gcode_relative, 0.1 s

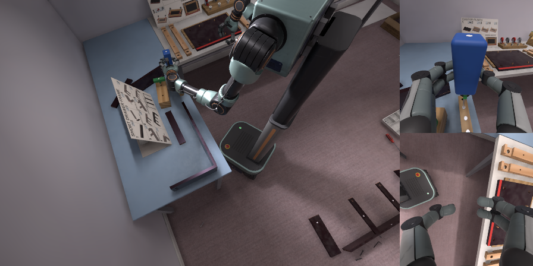R 435 -199 220, 31 17 -93, 92 -31 25, 35, tips 0 -27 129, 12 26 131, -12 26 131. L 636 116 211, 74 -63 -22, -65 -76 0, 35, tips 0 27 145, 12 -26 146, -12 -26 146. Base. Camera -83 678 1043, 29 -29 -91, -81 -58 -7

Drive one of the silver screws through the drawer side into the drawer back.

T1 G91 G1 X0.0 Y0.0 Z0.0 A0.0 B0.0 C0.0 S35.3
T2 G91 G1 X0.0 Y0.0 Z0.0 A0.0 B0.0 C0.0 S20.0
